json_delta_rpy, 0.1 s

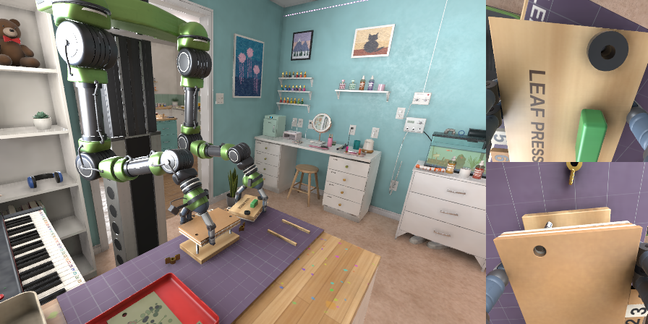R 450 -141 938, 2 8 -100, -99 12 -1, 103, tips 0 -59 146, 12 61 147, -12 61 147. L 442 184 894, -1 -3 -100, 99 16 -1, 104, tips 0 61 146, 12 -60 147, -12 -60 147. Base. Camera 903 -597 1370, -52 80 -30, 83 56 4

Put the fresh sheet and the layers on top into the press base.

{"right": {"position": {"x": 0.3, "y": -0.1, "z": -2.9}, "grip": 0.70}, "left": {"grip": 0.71}}
